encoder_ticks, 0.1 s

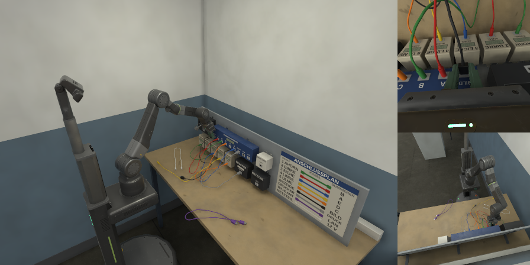R joints -12 45 68 -7 47 17, 728 52 217, 36 -1 -93, 3 100 0, 19. Torso joints 545. Base. Camera -244 -1195 1053, 50 74 -45, 82 -57 -3
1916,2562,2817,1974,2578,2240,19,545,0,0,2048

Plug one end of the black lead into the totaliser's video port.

1919,2577,2792,1974,2583,2237,0,545,0,0,2048
